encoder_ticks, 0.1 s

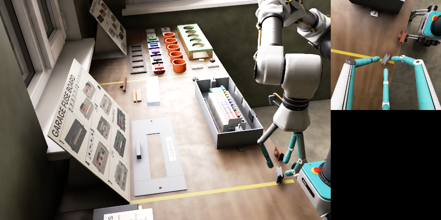R joints 144 -21 -117 61 -41 77 86, 499 308 55, 0 0 -100, -95 31 0, 40, tips 0 -27 200, 22 13 199, -23 13 199. Torso joints 132. Base. Camera 856 874 666, -6 -83 -56, -99 12 -6
3683,1807,719,2746,1586,2921,3028,40,0,-27,200,22,13,199,-23,13,199,132,0,0,2048

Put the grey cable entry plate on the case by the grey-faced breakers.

3682,1808,719,2751,1584,2916,3030,40,0,-27,199,23,13,200,-23,13,199,132,0,0,2048
